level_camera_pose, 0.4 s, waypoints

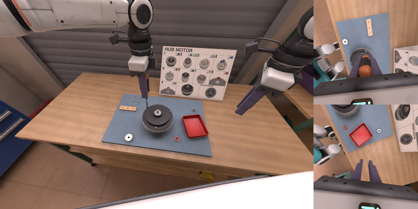R 311 300 241, 0 100 0, 61 1 79, 22. L -47 302 332, 0 100 0, 15 0 99, 29. Base. Head -8 49. Camera 509, 0 75 66, 100 0 0
R578575310500600500561501579022 L488576333500600500515500599029 B500500500 E500500

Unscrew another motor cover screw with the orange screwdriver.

L488575333500600500579500562000
